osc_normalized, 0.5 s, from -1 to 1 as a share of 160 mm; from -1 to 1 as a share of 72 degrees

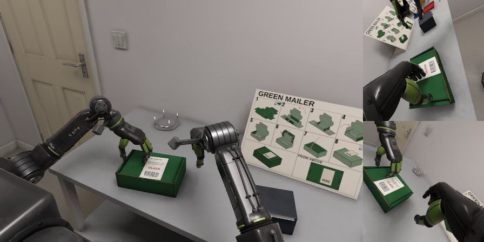R 551 -135 1002, 20 16 -97, 77 58 25, 35, tips 15 13 124, 15 81 126, 6 44 74, -10 40 66, -21 39 60. L 532 96 923, -3 5 -100, -45 89 6, 52, tips 15 -13 125, 21 -80 125, 4 -81 125, -12 -81 122, -27 -83 109. Base. Camera -30 -384 1488, 77 40 -50, 45 -89 -1

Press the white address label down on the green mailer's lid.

[0.000, 0.000, 0.000, 0.000, 0.000, 0.000, 0.29, 0.000, 0.000, 0.000, 0.000, 0.000, 0.000, 0.000, 0.000, 0.000, 0.000, 0.000, 0.000, 0.000, 0.000, 0.000, 0.001, -0.029, -0.087, 0.000, 0.000, 0.000, -0.10, 0.000, 0.000, 0.000, 0.000, 0.000, 0.000, 0.000, 0.000, 0.000, 0.000, 0.000, 0.000, 0.000, 0.000, 0.000, 0.000, 0.000, 0.000]
